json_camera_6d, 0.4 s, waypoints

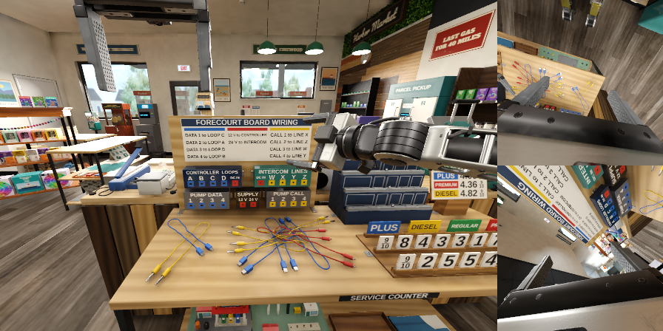R 134 -63 468, -52 -13 84, -39 92 -10, 110. L -117 -107 231, 0 95 30, -99 3 -10, 110. Base. Head -6 17. Camera 510, 0 -95 -30
{"right": {"position": [0.134, -0.063, 0.468], "rotation": [0.761, 0.378, 0.527, -0.388, 0.917, -0.097], "gripper": 0.110}, "left": {"position": [-0.117, -0.107, 0.231], "rotation": [0.106, 0.300, -0.948, -0.994, 0.035, -0.100], "gripper": 0.110}, "base": [0.000, 0.000, 0.000], "head": [-0.104, 0.304]}

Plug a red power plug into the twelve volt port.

{"right": {"position": [0.195, 0.038, 0.476], "rotation": [0.523, 0.853, -0.003, -0.806, 0.493, -0.329], "gripper": 0.110}, "left": {"position": [-0.117, -0.107, 0.230], "rotation": [0.106, 0.300, -0.948, -0.994, 0.034, -0.100], "gripper": 0.110}, "base": [0.000, 0.000, 0.000], "head": [-0.104, 0.304]}
